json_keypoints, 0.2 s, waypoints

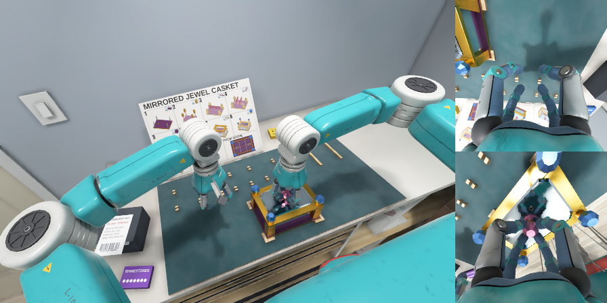R 374 -39 113, 2 -2 -100, -100 1 -2, 21, tips 0 -19 123, 18 0 123, 0 15 123, -16 0 123. L 425 159 134, 0 0 -100, -77 64 0, 38, tips 0 25 123, 26 0 123, 0 -26 123, -26 0 123. Base. Camera 93 191 611, 71 -19 -68, -33 -94 -9
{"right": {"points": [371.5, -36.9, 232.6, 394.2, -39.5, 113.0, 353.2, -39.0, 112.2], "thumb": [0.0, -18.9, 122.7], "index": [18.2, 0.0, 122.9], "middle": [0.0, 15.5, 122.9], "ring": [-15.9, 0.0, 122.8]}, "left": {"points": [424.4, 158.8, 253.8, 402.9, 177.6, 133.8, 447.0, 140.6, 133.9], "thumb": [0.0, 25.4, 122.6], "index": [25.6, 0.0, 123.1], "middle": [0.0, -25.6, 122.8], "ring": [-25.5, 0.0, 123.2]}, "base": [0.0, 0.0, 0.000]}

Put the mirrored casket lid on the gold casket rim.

{"right": {"points": [371.6, -36.7, 232.4, 396.0, -39.5, 112.8, 351.5, -38.9, 112.0], "thumb": [0.0, -21.4, 122.7], "index": [20.8, 0.0, 122.9], "middle": [0.0, 18.0, 122.9], "ring": [-18.5, 0.0, 122.8]}, "left": {"points": [424.3, 158.8, 253.9, 402.7, 177.7, 133.8, 446.9, 140.6, 133.9], "thumb": [0.0, 24.8, 122.6], "index": [25.9, 0.0, 122.5], "middle": [0.0, -25.3, 122.0], "ring": [-25.9, 0.0, 122.4]}, "base": [0.2, 0.0, 0.000]}
